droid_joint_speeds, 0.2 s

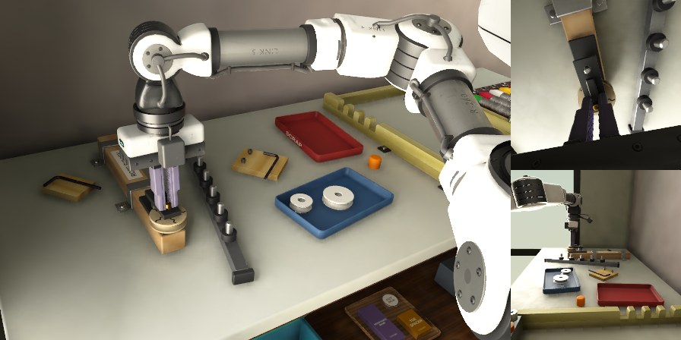R joints 34 104 -88 108 -73 90 -107, 669 166 83, -5 -1 -100, 0 -100 1, 9. Torso joints 590. Camera 110 376 505, 71 -47 -52, -51 -86 6

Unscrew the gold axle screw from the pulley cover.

[0.01, 0.03, 0.05, 0.00, 0.04, 0.03, -0.01, 0.94, 0.000]
